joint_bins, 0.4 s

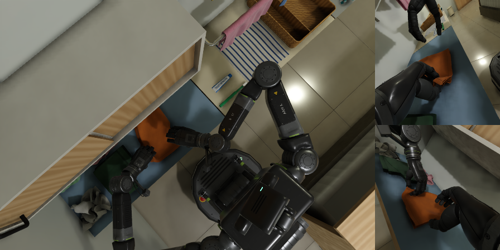R joints 106 27 -105 132 25 -68 92, 437 42 99, 31 21 -93, 78 50 38, 50, tips 15 14 125, 21 79 125, 4 79 125, -13 80 122, -28 81 110. L joints 76 61 -75 102 113 -53 -51, 476 184 15, 3 -17 -99, -19 97 -17, 2, tips 17 -46 118, 21 -62 123, 4 -65 123, -12 -66 122, -28 -69 110. Torso joints 186. Base. Camera 361 56 1179, 8 -9 -99, -71 -70 0

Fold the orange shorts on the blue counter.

128 128 128 128 128 128 128 133 128 128 128 128 128 128 128 128 128 128 128 128 128 128 128 126 127 129 128 130 130 126 0 128 124 127 128 132 127 128 131 128 128 131 128 128 131 128 128 128 128 128
